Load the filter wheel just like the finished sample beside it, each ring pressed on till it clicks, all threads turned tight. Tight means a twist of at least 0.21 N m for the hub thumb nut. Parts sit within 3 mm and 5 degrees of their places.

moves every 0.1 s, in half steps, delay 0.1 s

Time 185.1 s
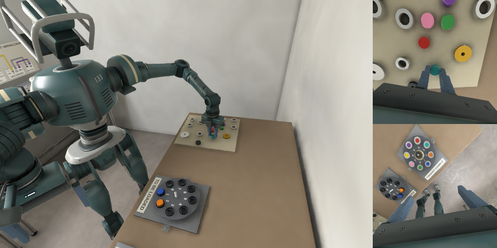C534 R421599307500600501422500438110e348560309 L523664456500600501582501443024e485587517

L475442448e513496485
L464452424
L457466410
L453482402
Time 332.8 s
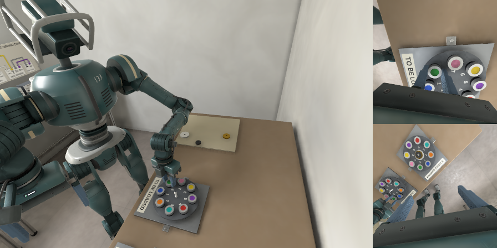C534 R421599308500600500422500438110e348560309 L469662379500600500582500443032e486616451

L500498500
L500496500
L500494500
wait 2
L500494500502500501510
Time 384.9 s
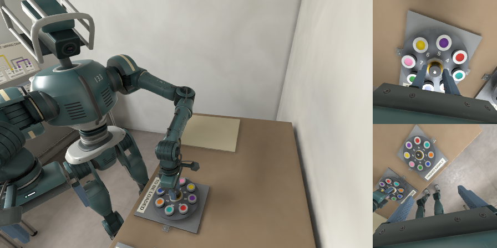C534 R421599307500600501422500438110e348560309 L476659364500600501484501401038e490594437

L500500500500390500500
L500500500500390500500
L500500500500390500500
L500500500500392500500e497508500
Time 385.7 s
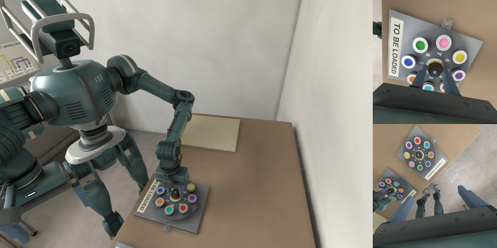C534 R421599307500600501422500438110e348560309 L477659364500600501599500484038e489599437

L500500500500392500500
L500500500500392500500e494512501
L500500500500392500500
L500500500500390500500
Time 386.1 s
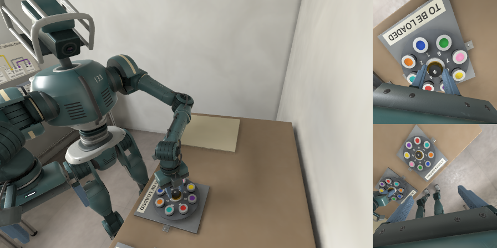C534 R421599307500600501422500438110e348560309 L477659364500600501581499559038e488603438

L500500500500390500500
L500502500500390500500e493516499
L500500500500390500500
L500500500500392500500
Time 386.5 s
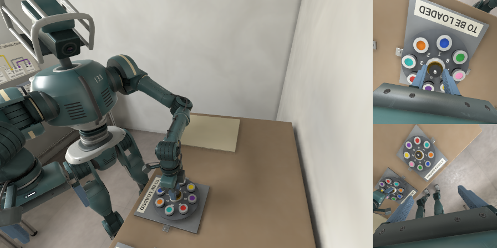C534 R421599307500600501422500438110e348560309 L476659364500600501516499599038e486606438

L500500500498392499500
L500500500500392500500
L500500500500390500500e488516498
L500500500500398500500
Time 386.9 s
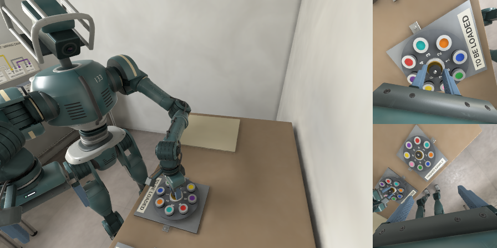C534 R421599307500600501422500438110e348560309 L476659364500600501442499581038e483611438

L500500500498434499500
L500502500500474500500
L500500500
hold
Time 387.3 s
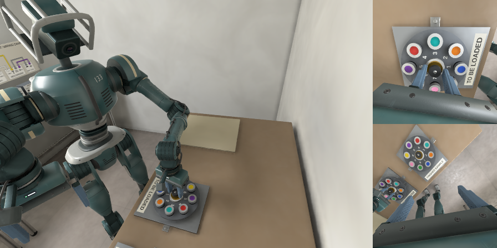C534 R421599307500600500422500438110e348560309 L477659364500600501414500552038e482613438

L500498500500502500485
L500500500
hold
hold
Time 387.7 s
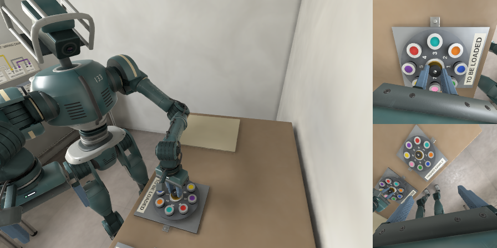C534 R421599307500600501422500438110e348560309 L476659364500600501415500552028e482613438

L500500500500508500500
L500502500500544500500
L500502500500584500490
L500502500500604500500
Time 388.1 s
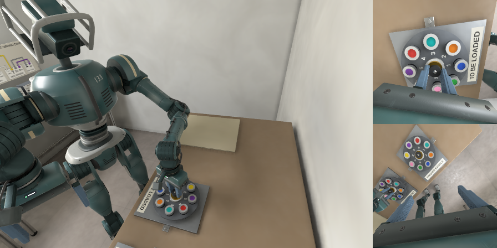C534 R421599307500600501422500438110e348560309 L476659364500600501427499569028e482613438

L500502500500608500500e517476501
L500502500500610500500
L500502500500608500500
L500502500500610500500
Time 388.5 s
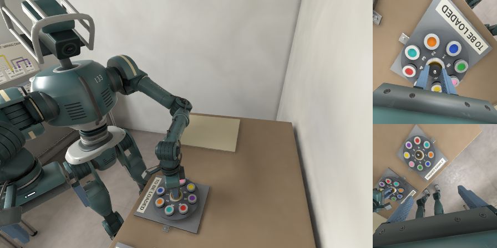C534 R421599307500600501422500438110e348560309 L476659364500600501497499600028e485608438

L500502500500608500500
L500502500500610500500e510478498
L500502500500610500500
L500502500500610500500
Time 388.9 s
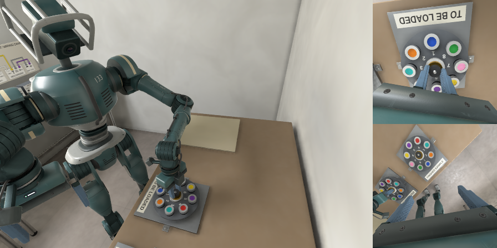C534 R421599307500600500422500438110e348560309 L476659364500600501568500573028e487604438

L498502499500610500500
L498502499500610500500
L498502499500608500500e507480498
L498502499500610500500
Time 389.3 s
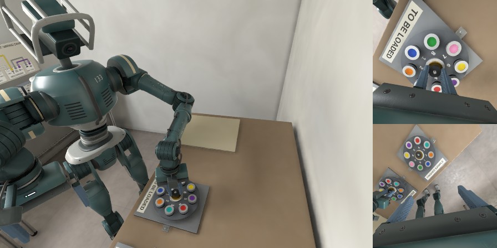C534 R421599308500600500422500438110e348560309 L477659364500600500600500503028e488601438

L498502499500610500500
L498502499500608500500
L498502499500610500500
L498502499500610500500
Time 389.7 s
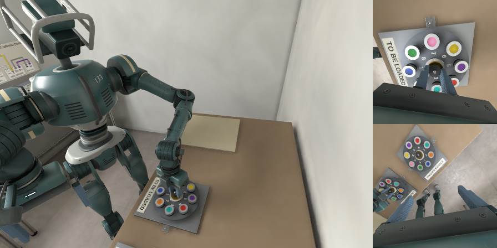C534 R421599308500600500422500438110e348560309 L477659364500600500574500432028e490598437

L498502499500610500500e504484495
L498502499500610500500
L498502499500610500500
L498502499500610500500
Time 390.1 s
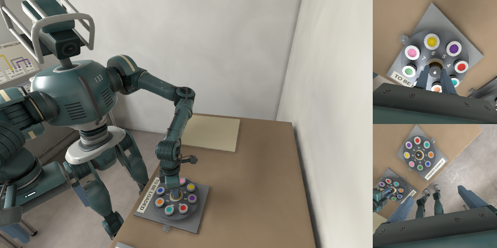C534 R421599307500600501422500438110e348560309 L477659364500600501504501400028e490595437

L498502499500610500500
L498502499500610500500e503486497
L498502499500610500500
L497502500500610500500
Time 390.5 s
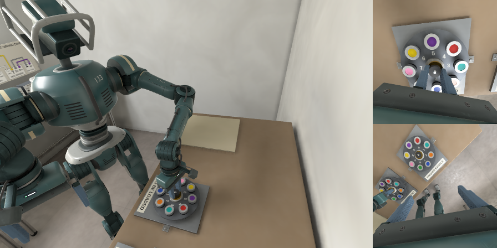C534 R421599307500600500422500438110e348560309 L477659364500600501432500427028e491593436

L497502500500602500500
L497502500500566500500
hold
hold
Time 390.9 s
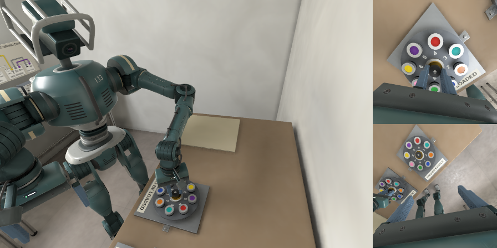C534 R421599307500600501422500438110e348560309 L477659364500600500403500477028e491591436

hold
L498502499500500500510
hold
L500500500
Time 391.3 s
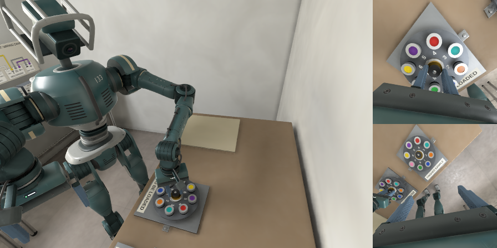C534 R421599307500600501422500438110e348560309 L476659364500600501403500477037e491591436

hold
L502500501500476500500
L503500500500434500500e500500500
L500500500500402500500
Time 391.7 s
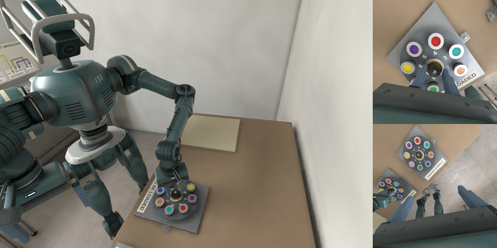C534 R421599307500600501422500438110e348560309 L476659364500600500406500466038e491592436

L500500500500392500500
L500500500500392500500
L500500500500392500500
L500500500500390500500e499506502
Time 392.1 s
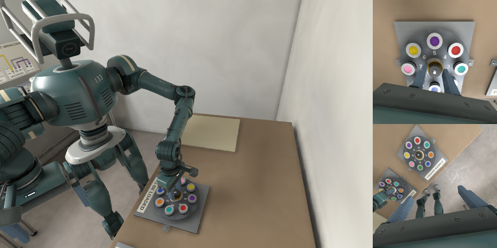C534 R421599307500600501422500438110e348560309 L477659364500600500456500410038e491593437

L500500500500392500500
L500500500500390500500
L500500500500390500500
L500500500500390500500
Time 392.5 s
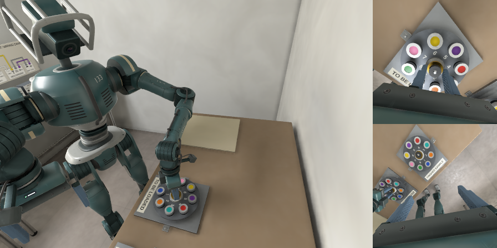C534 R421599307500600501422500438110e348560309 L476659364500600500533500406038e490595437

L500500500500392500500
L500500500500390500500e497508500
L500500500500390500500
L500500500500392500500
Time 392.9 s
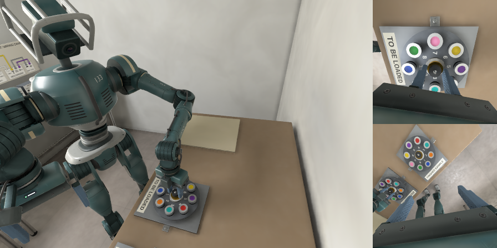C534 R421599307500600501422500438110e348560309 L476659364500600500590500457038e489598437

L500500500500392500500
L500500500500390500500
L500502500500390500500e494512501
L498500499500392500500
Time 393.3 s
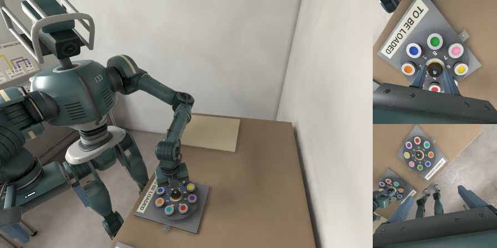C534 R421599307500600501422500438110e348560309 L477659364500600501591499542038e488602438

L500500500500392500500
L500500500500392500500
L501500498500390500500
L500500500500390500500e493516502
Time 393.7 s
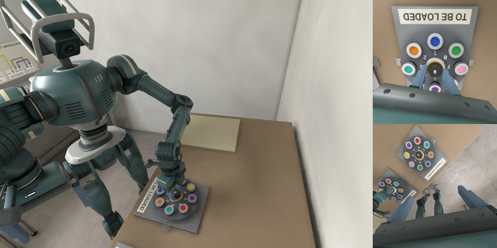C534 R421599307500600501422500438110e348560309 L476659364500600501544499590038e487605438

L500500500498390499500
L500500500498414499500
L500500500500456500500
hold
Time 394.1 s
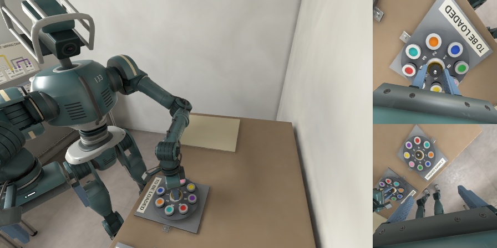C534 R421599307500600501422500438110e348560309 L476659364500600501478500598038e485608438

L500500500
hold
L500500500500500500479
hold
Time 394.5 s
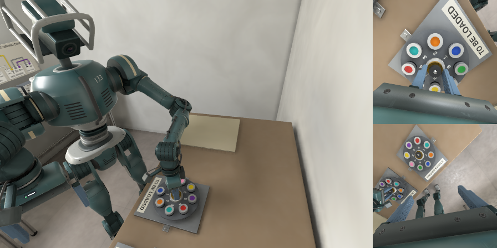C534 R421599307500600501422500438110e348560309 L477659364500600501477499597036e485609438

hold
hold
L498500499499524502500
L498500499500568500500
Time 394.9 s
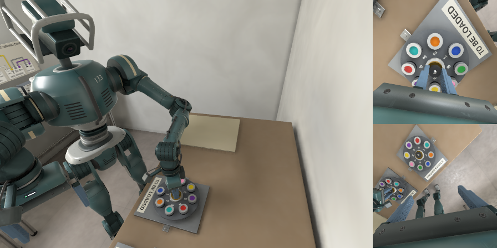C534 R421599307500600501422500438110e348560309 L477659364500600501478499597028e485609438

L498500499500600500500
L500500500500610500500e513476500
L500500500500612500500
L500500500500612500500
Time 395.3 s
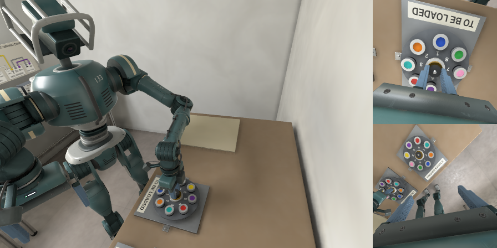C534 R421599307500600500422500438110e348560309 L477659364500600501545499589028e486606438

L498500499500612500500
L498500499500610500500
L498500499502612501500e507480498
L498500499502614501500
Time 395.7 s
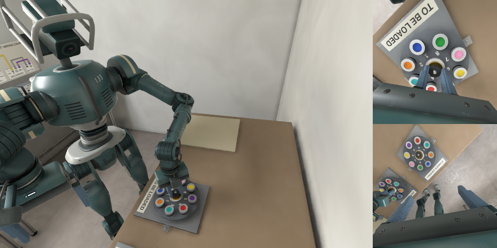C534 R421599308500600500422500438110e348560309 L477659364501600500596499530028e488602438

L500500500500612500500
L500500500500612500500
L498500499502610501500
L498500499502612501500e504482495
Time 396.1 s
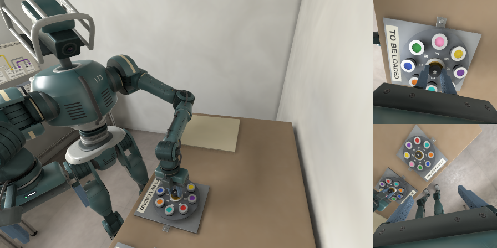C534 R421599307500600500422500438110e348560309 L477659364500600501582500443028e489598437

L498500499500612500500
L500500500500612500500
L500500500502600501500
L500500500502580501500
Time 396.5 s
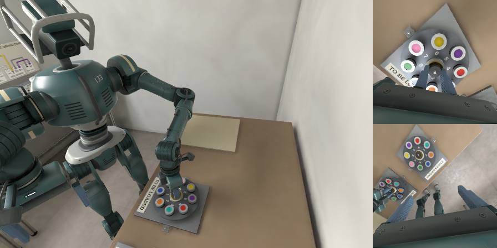C534 R421599307500600500422500438110e348560309 L477659364500600500519500402028e490596437

L498500499500554500500
L498500499500526500500
hold
hold
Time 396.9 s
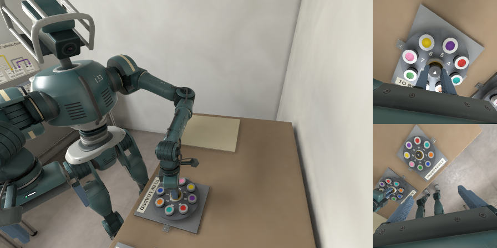C534 R421599307500600501422500438110e348560309 L477659364500600500496500400028e490595437

L500500500500518500500e501492496
L500500500500530500500
L498500499500526500500
L498500499500512500514
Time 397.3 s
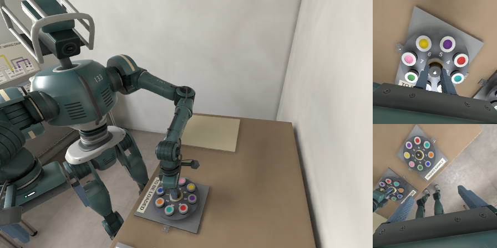C534 R421599307500600500422500438110e348560309 L477659364500600500485500401028e490594437

hold
hold
hold
L502498501
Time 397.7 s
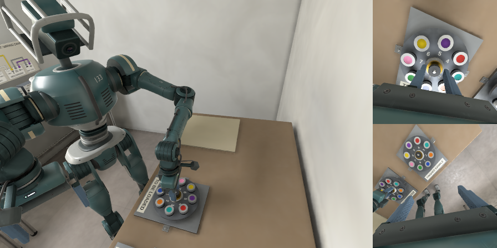C534 R421599307500600501422500438110e348560309 L476659363500600500482500402042e490594436

L502488501
L502476501500500500540
L500458500500500500540
L500444500500498500540
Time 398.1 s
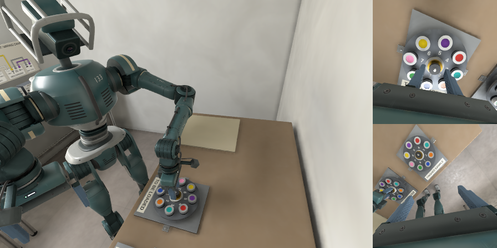C534 R421599307500600501422500438110e348560309 L476656364500600500482500402051e491593437

L500442500500482500540
L499452502500466500540
L500456500501458498537
L500456500500456500500
